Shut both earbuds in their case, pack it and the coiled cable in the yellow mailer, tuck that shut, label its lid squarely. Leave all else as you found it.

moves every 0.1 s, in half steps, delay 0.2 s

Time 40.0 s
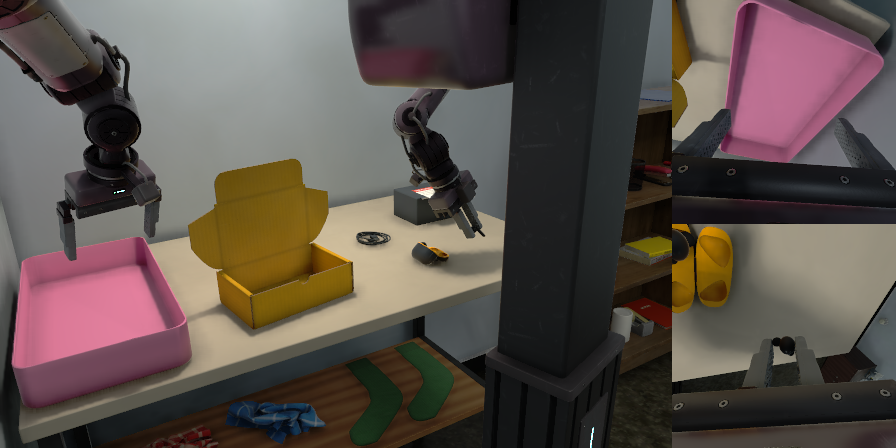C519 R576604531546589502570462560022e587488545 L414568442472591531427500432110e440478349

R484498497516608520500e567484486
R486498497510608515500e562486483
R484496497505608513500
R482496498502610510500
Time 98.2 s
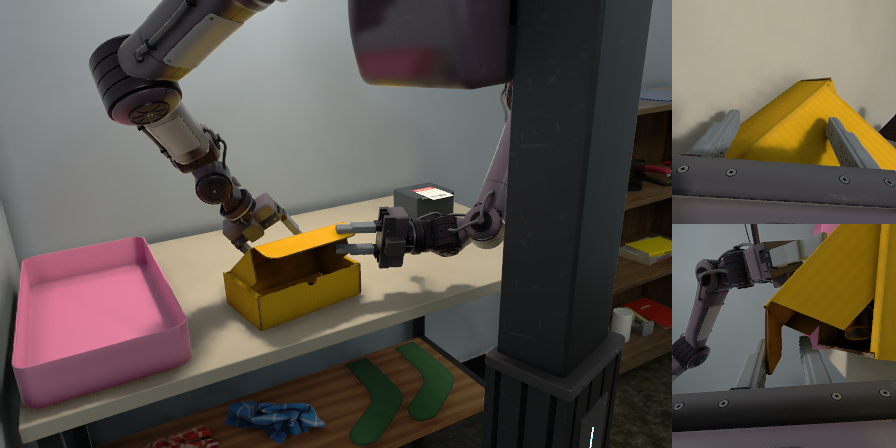C519 R500588487402492483490598514032e599526516 L471603510551580531585447497091e440507424

R545502507
R538502505
R529502502
R515502501
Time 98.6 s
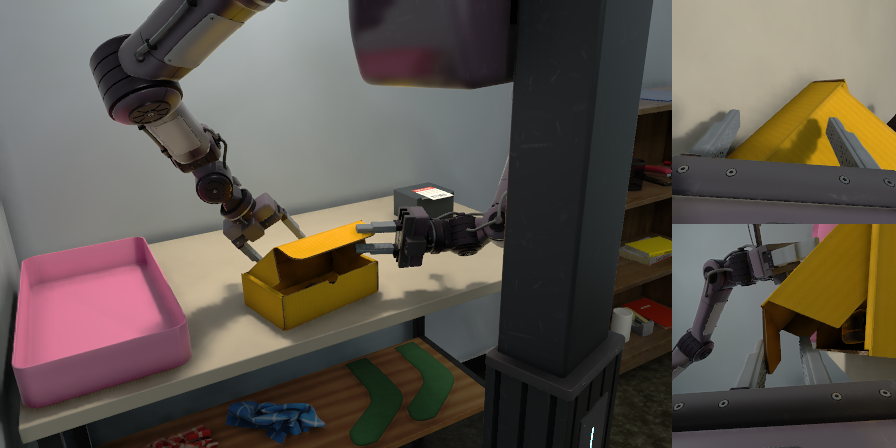C519 R509588488402492483490598514032e604524516 L471603510551580532585447497091e440507424

hold
hold
hold
L496488482500498500500
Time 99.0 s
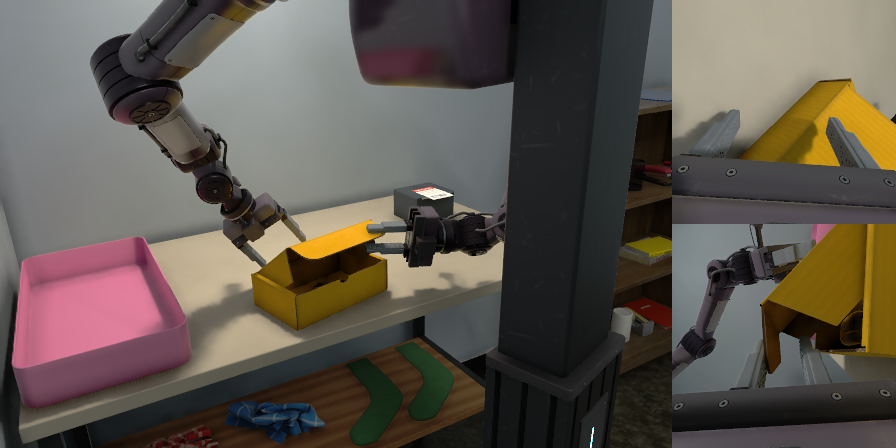C519 R513589489402492483489598514032e606524515 L471603510551580532585447497091e440507424

L492478467
L484466446500496500500
L480456430500494500500
L478450423500492500500
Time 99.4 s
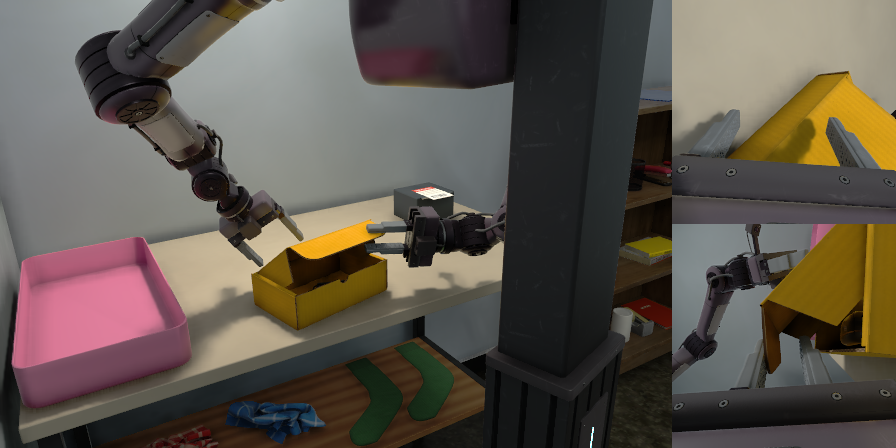C519 R513589489402492483489598514032e606524515 L470599506550580532585447498091e437506420

L481450422501494497500
L495458423501496497500
L511468426500496500500
L530478431
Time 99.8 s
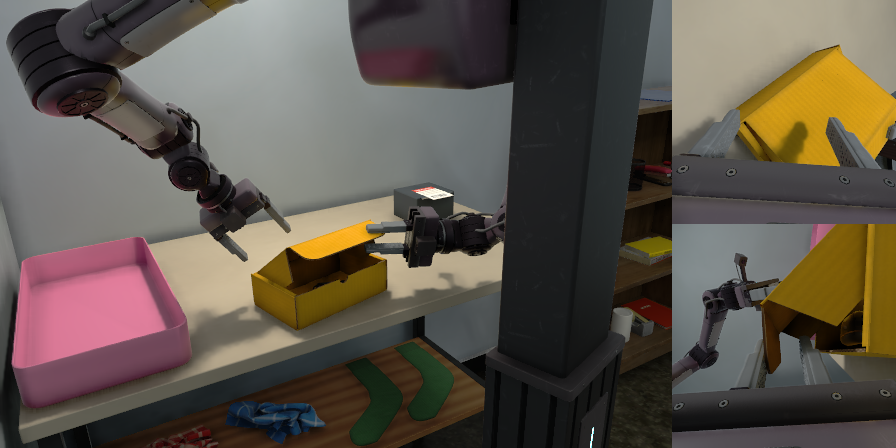C519 R513589489402492483489598514032e606524515 L465589489549580535585447502091e430500400

L543490437
L539502449
L528510466
L517518483
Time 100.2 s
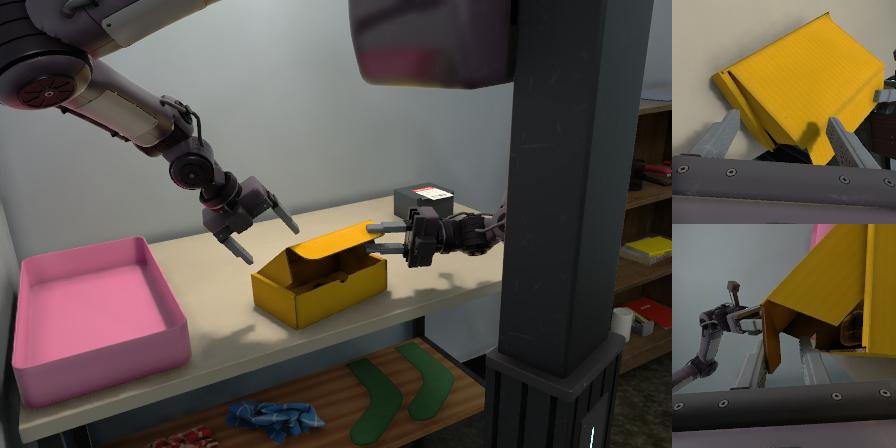C519 R513589489402492483489598514032e606524515 L472585474548580536585448504091e430496384

L508524493
L506522493
R502498499500500500518 L506516493
L503508497500500500500
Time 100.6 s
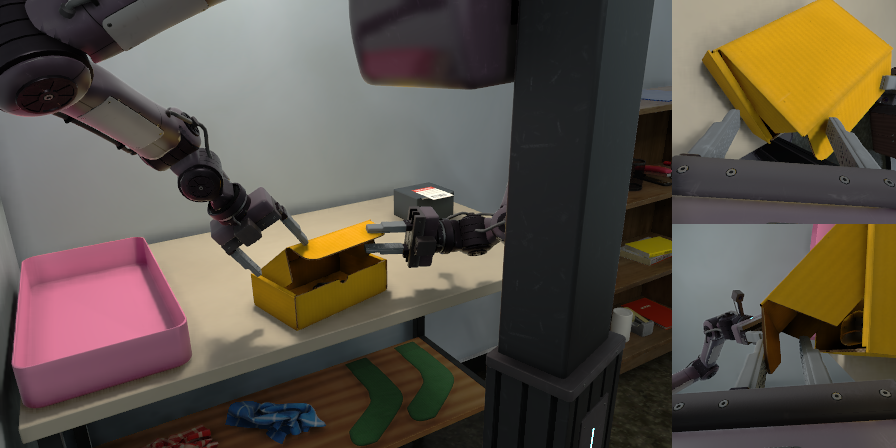C519 R513589489402492483489598514032e606524515 L475590471548580536585447504091e431497381

hold
hold
hold
hold
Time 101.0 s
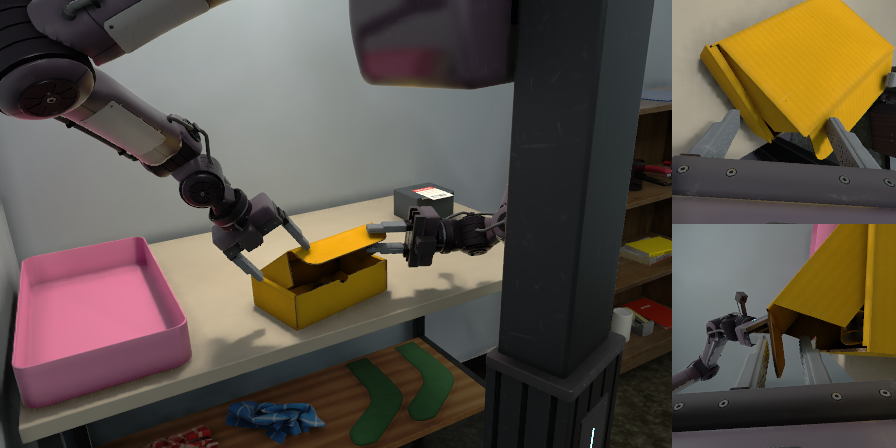C519 R513589489402492483489598514034e606524515 L475591470549580536585447504092e431498381

hold
R501494497
R501490497
R502492499
hold
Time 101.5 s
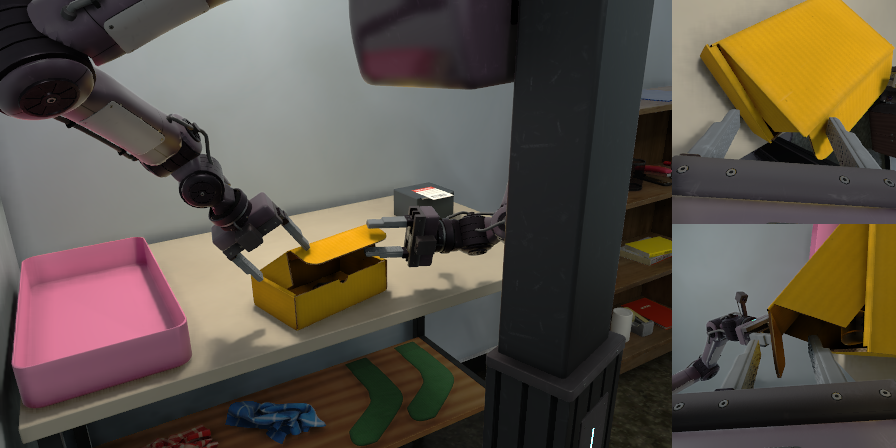C519 R513588489402492483489598514050e606523516 L475591470549580535585447504092e431498381

hold
hold
R520500501
R540502504
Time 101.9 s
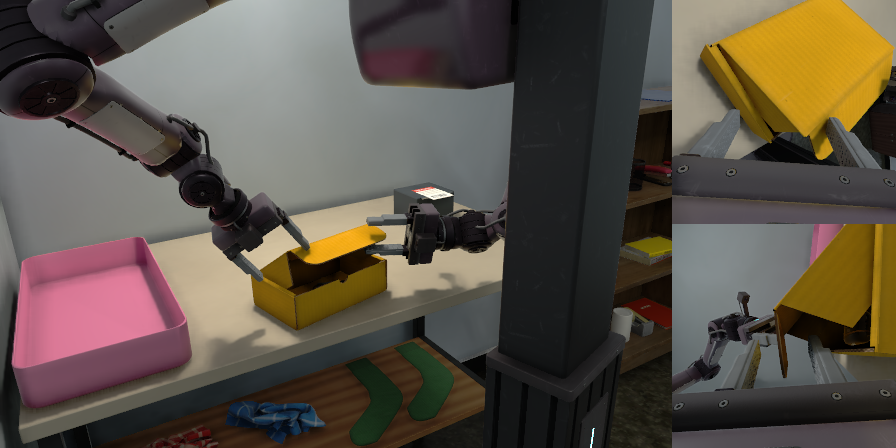C519 R513587489402492483489598514050e607523516 L475591470549580535585447504091e431498381

R561504509
R568500511499502498497e525486499
R556480507497508486500
R532458499494512472500
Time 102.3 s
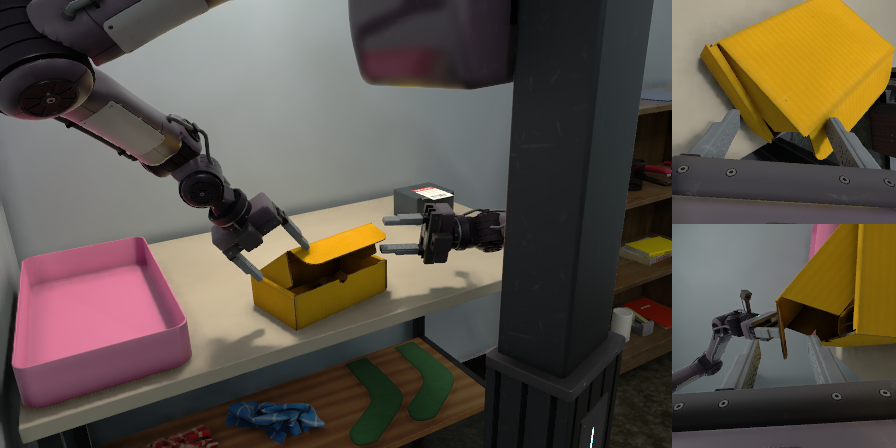C519 R523588490402492483490599514050e610521516 L475591470549580536585447504091e431498381

R501456487494518460497
R472464472491524454500
R448478458491526452497
R432494449490526450500
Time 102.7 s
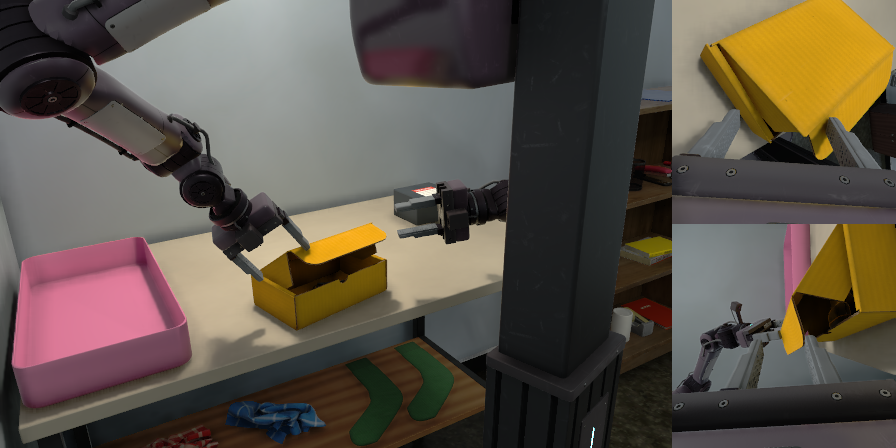C519 R527581489401516495515598509044e619507524 L475591471549580535585447504091e431498381

R425500447490528450497
R430502449493530452500e436580471
R444506459495528459497e430582462
R461512470495522470500
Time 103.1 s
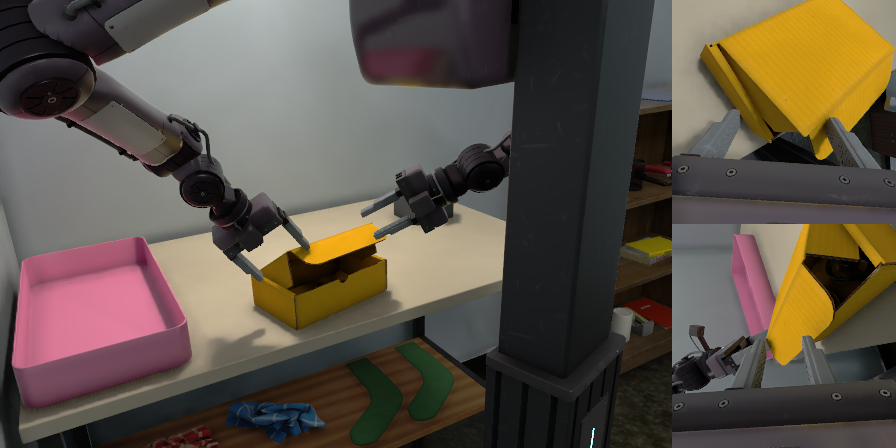C519 R512579479415551512550586495038e616510523 L475591471549580536585447504091e431498381

R481522484497512482497
R494528496
R501526504500500500497
R501520504 L502498499
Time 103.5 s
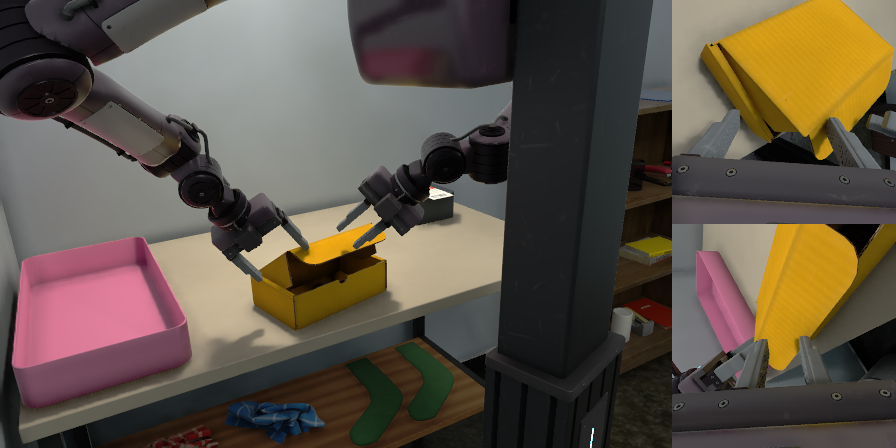C519 R504583473428566521565575485032e604525515 L475591470549580536585447504091e431498381

R501510502500500500497 L501486502
R502502499 L498476507
R502500499500500500497 L490478519
L482486532
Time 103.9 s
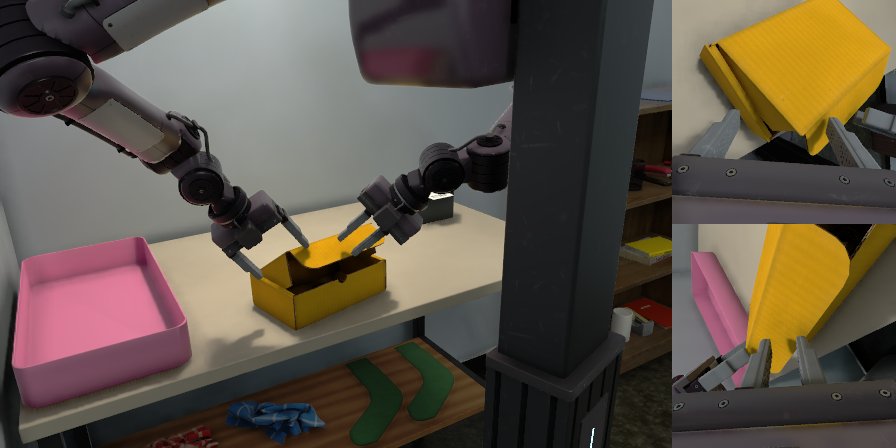C519 R504586474428566521565575485026e603525515 L475589471548580536585447504091e431498381

R502500499500500500497 L471494554
L466502570
R502500499500500500497 L480506578
L501508577
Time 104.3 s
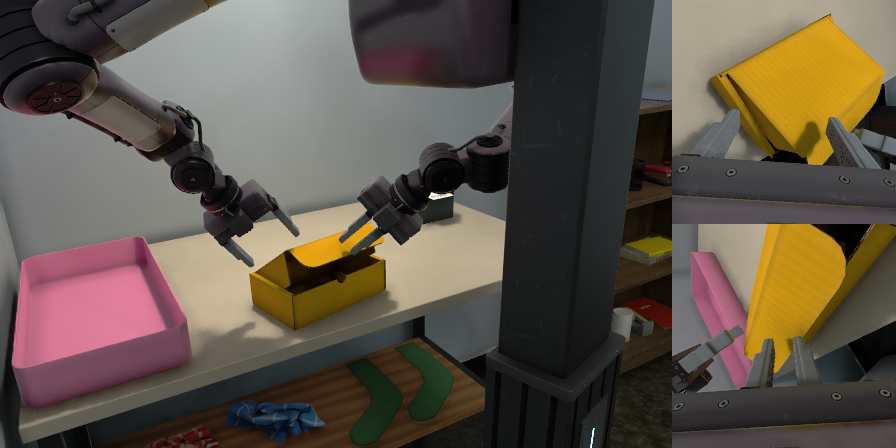C519 R504586474428566521565575485020e603525515 L469587480548580536585447504091e430498387

R502500499500500500497 L529512572
L550514567
R504498499500500500497 L557514562
L555514556
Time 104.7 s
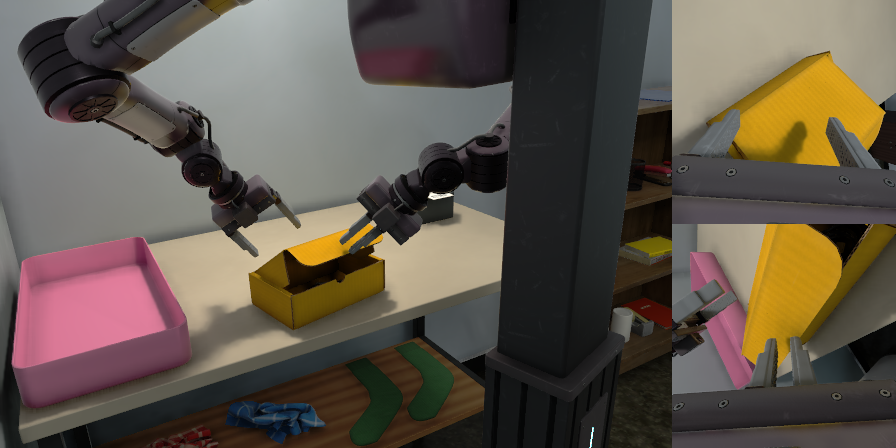C519 R503586474428567521565574485013e603525515 L472590497549580535585447504091e432502402

R502500499500500500497 L544510543
L528506528
R501500497500500500497 L512502510
L504498500
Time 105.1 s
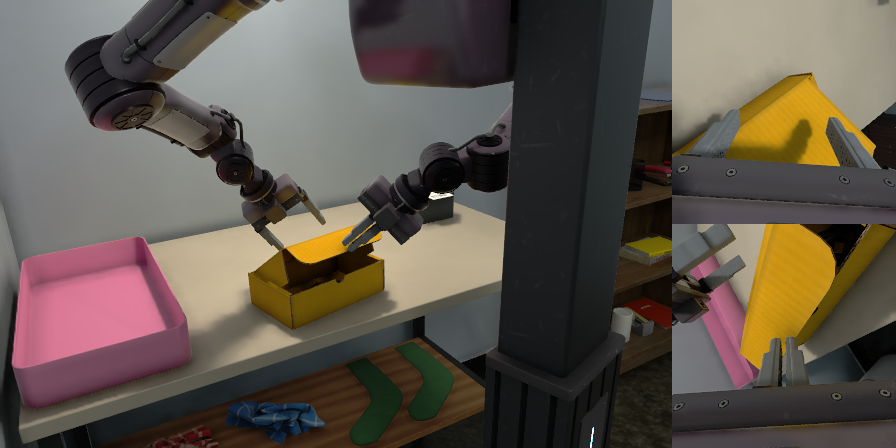C519 R504586474428567521565574485004e603525515 L483593508549580535585447504091e437507415

hold
hold
L504514499500502500500
L507530497
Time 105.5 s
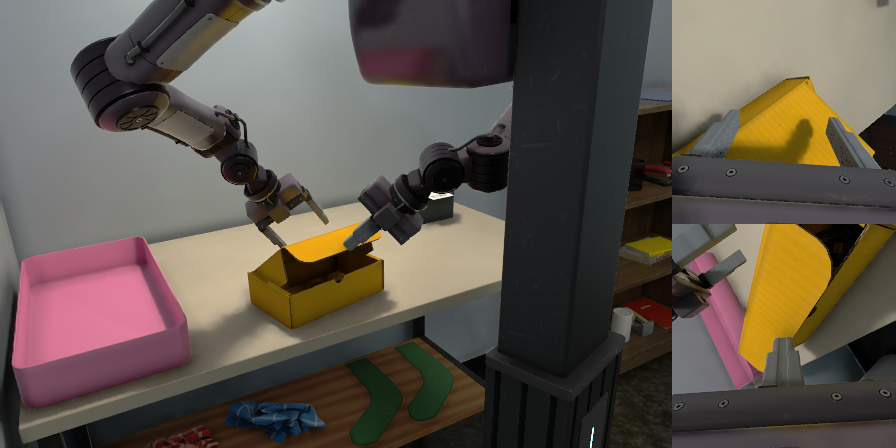C519 R504586474428567521565574485000e603525515 L483593509548580535585447504091e438508417

L511536496500502500500
L509532495500504500500
L508524493
R500498500 L506514493
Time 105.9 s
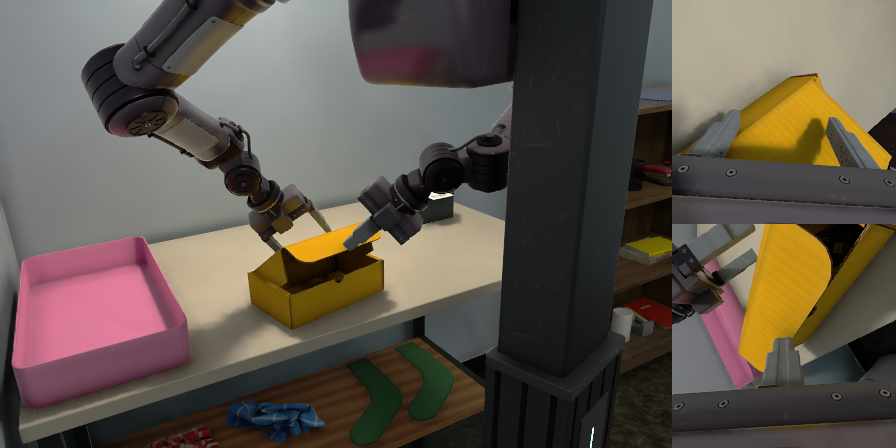C519 R504586474428567521565574485000e603525515 L485599509549580534585447502091e440510418

R496496501501502502500 L504510492
R493494503 L502504495501500502500
R490494502501502502500
R490494502501504502500
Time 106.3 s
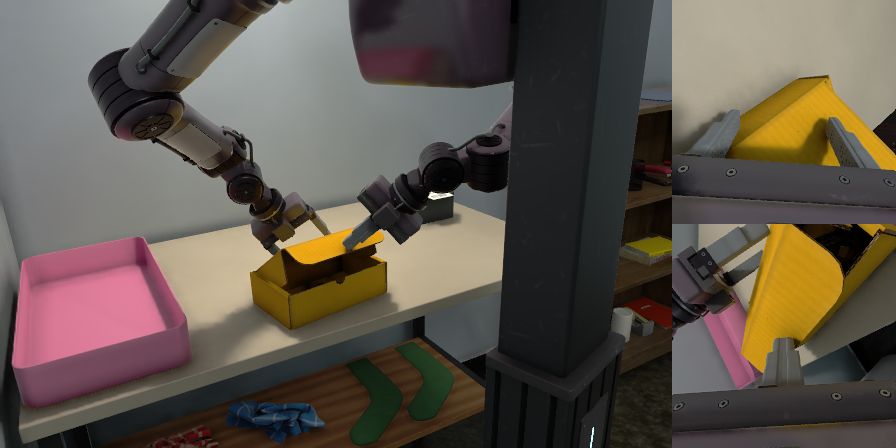C519 R503586474428566521565575485000e603525515 L486602508550580534585447502091e441511419

R494498500 L501500497500500500500
hold
hold
hold
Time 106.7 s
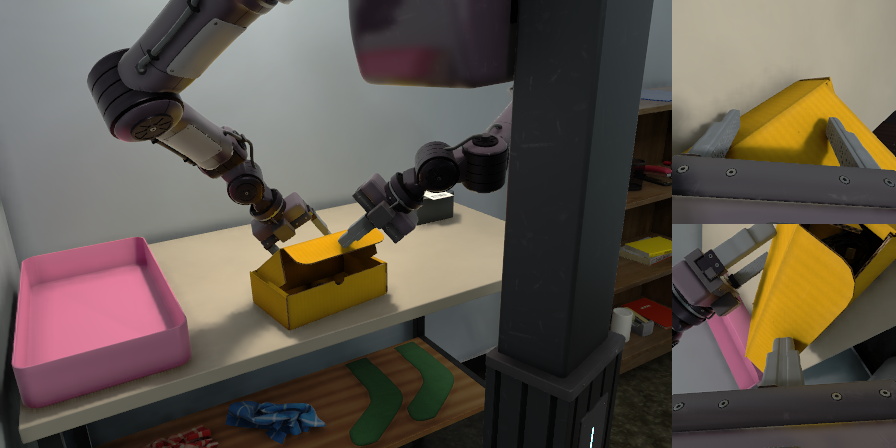C519 R502585475428566523564575484000e602526514 L486602508549580534585447502091e441511419

R503508497 L507500502
R504516494 L514500503
R506522493 L517498504
R506522493 L517498504
R504522494 L515498505
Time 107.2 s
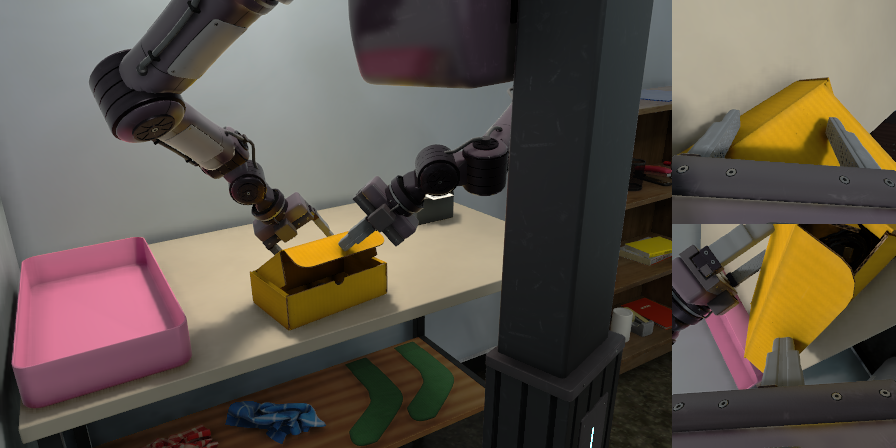C519 R502587474428566523564575484000e602527514 L487603508549580534585447502091e441512419

R504522494500498500500 L515498505
R502522495504496499500
R502522495506494498500
R500522496506494498500
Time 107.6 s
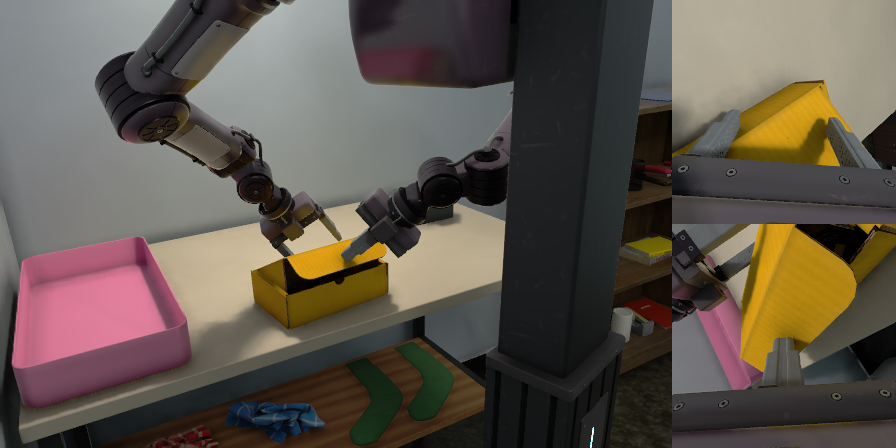C519 R503592473428565522564576484000e602527512 L490602510549580534585447502091e443512420

R501522497507494497500e486502503
R500522500507492497500
R499522503509492497500
R498518505516488496500
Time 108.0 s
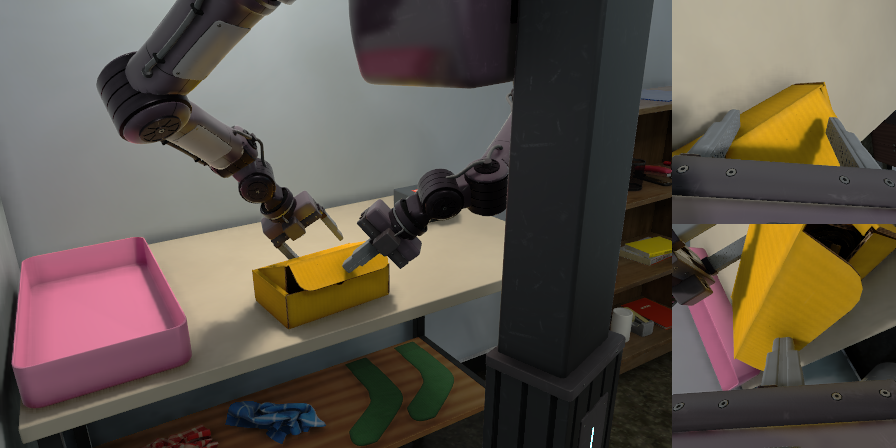C519 R503597473428566522566575491000e600528512 L490602510549580534585447501091e443512421

R494514507519482495500
R493506509521480492500
R493496511519482493500
R495492508512490498500
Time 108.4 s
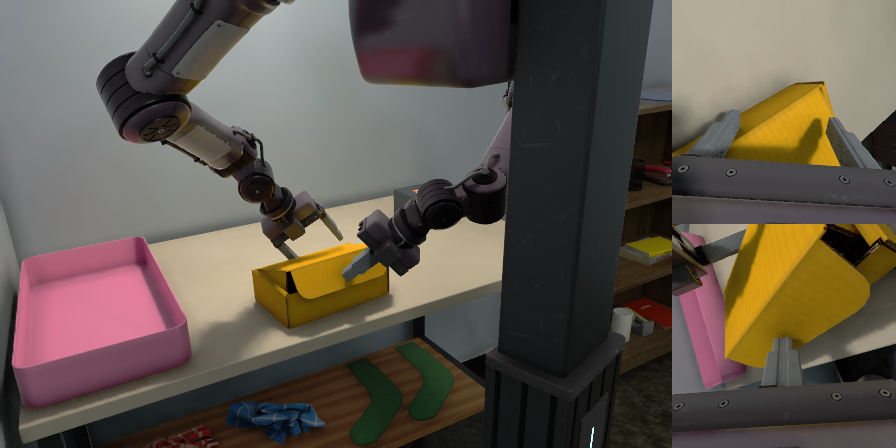C519 R502601474428566522568573505000e598528513 L490602510549580534585447501092e443512421

R497496503
hold
hold
R494484507504498499500
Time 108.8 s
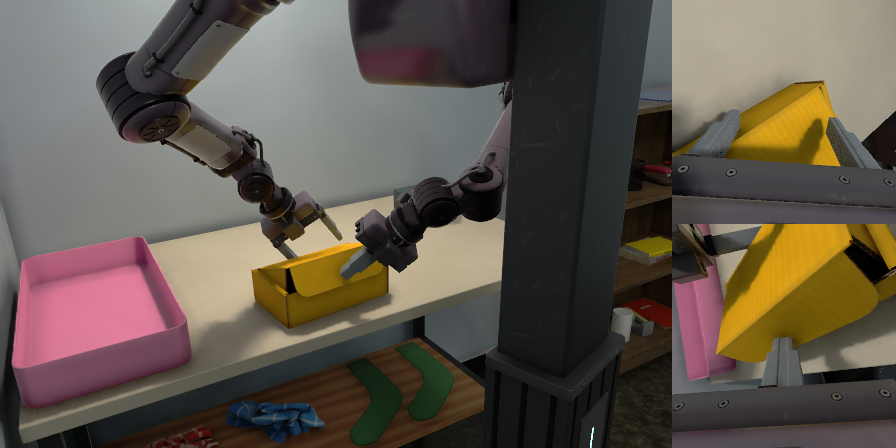C519 R502601475428566522569570517000e597528514 L490602510549580535585447501092e443512421

R492472512506496500500
R489472517508494499500 L505500496
R487476518508494499500
R485484518506496500500
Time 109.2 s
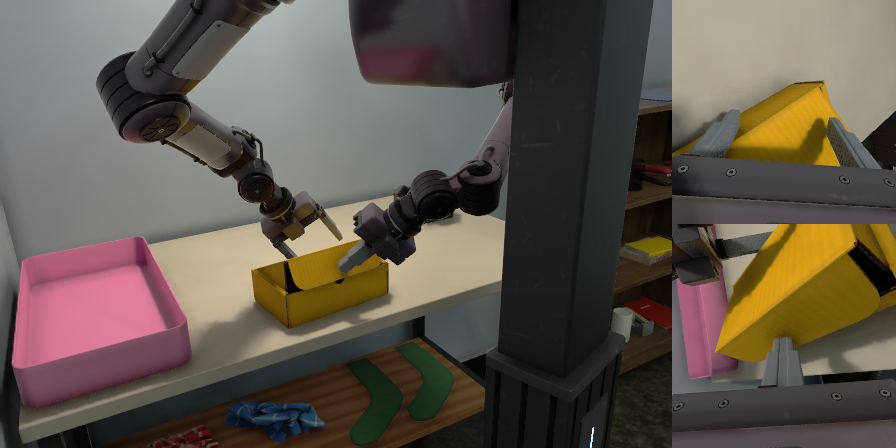C519 R501597476428566522570569521000e597527516 L490602510549580535585447501092e443512421

R487492518
R491500516502500499500 L504500494
R492504514 L504502494
R495508508 L504506494
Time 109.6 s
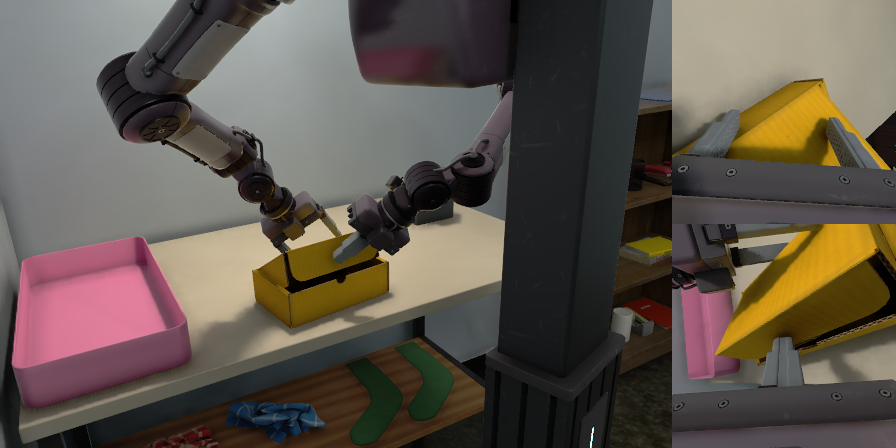C519 R499595480428566522570567525000e597525518 L490602510549580535585447501092e443512421

R497514503 L504510492
R500516500501500502500 L505514492
R502516499 L505518492
R503516497 L505518492
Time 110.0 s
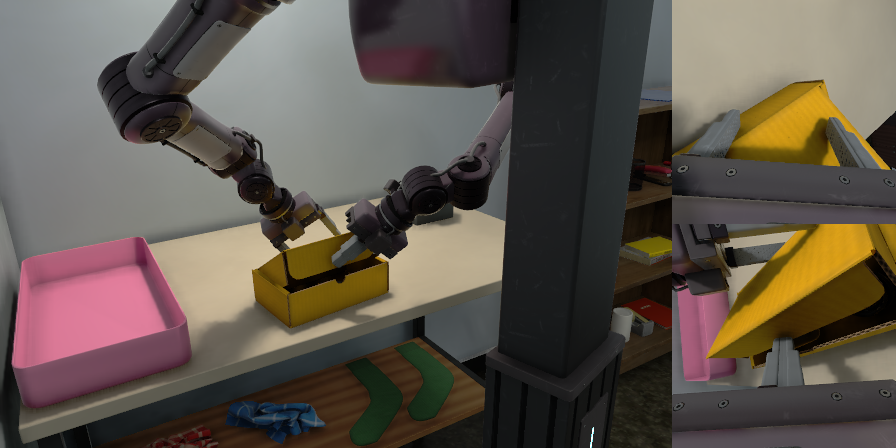C519 R498597480428566522570567526000e596525518 L490603511549579535585447501091e443512421

R500512496 L504516492
R503508497 L503518490
R503506497 L503516490
hold
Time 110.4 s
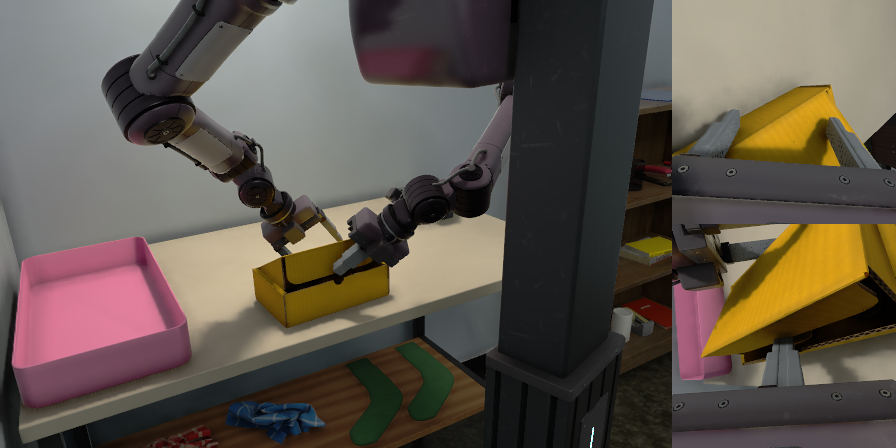C519 R498601480428566522569567526000e596526517 L490605511550579535584446501092e444513421

hold
hold
L503516490
R500498500 L503518490
R501498497 L503520490
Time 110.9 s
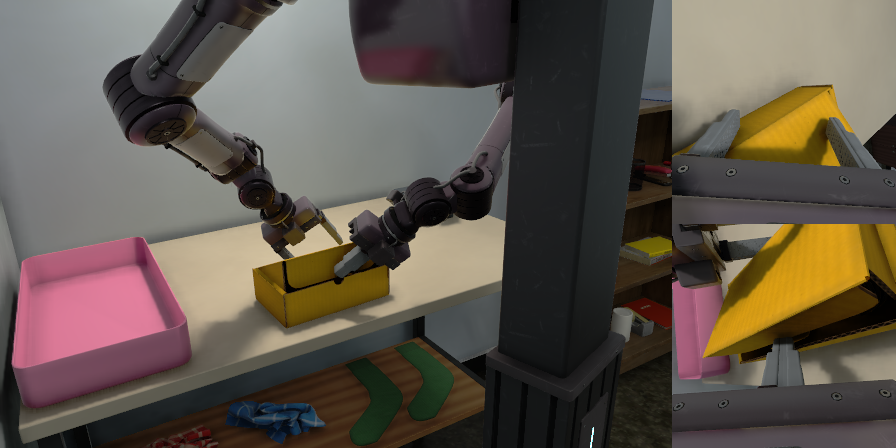C519 R499601479428566522569567526000e596526517 L490605511550579535584446501092e444513422

R503498497 L503522490
R503498497 L503524490
R502498495 L501526491
R504496492 L501526491
